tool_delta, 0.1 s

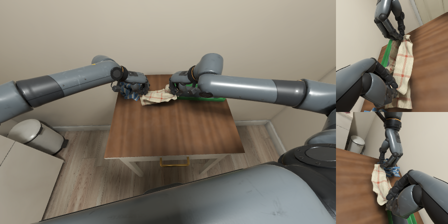R 41 476 422, -3 100 3, -77 -5 63, 0, tips 17 42 122, 24 56 124, 6 56 124, -13 52 121. L -127 513 456, 4 100 2, -88 5 -48, 0, tips 17 -42 121, 24 -55 124, 6 -56 123, -13 -52 121. Base. Head -13 56. Camera 1438, 0 83 55, 100 0 0

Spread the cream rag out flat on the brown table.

R505496483500500496500t501510496i499492497m500497499r500501500 L510505478500500497501t501493497i499506498m500502499r500499500 B500500500
